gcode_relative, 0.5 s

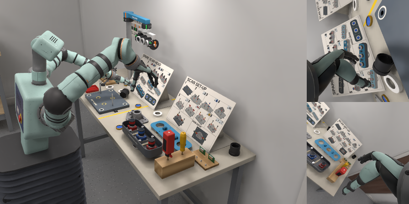R 391 -403 1264, 0 1 -100, 100 0 0, 81, tips 13 -10 103, 18 89 104, 3 90 105. L 666 406 911, 53 53 -66, -70 71 1, 66, tips 13 1 105, 17 -79 105, 3 -79 105. Base. Camera -122 -1349 1746, 45 77 -46, 86 -50 1

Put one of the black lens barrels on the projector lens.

T1 G91 G1 X-0.1 Y0.1 Z0.1
T2 G91 G1 X0.0 Y2.6 Z-18.7 A0.9 B-0.8 C-0.6 S66.6
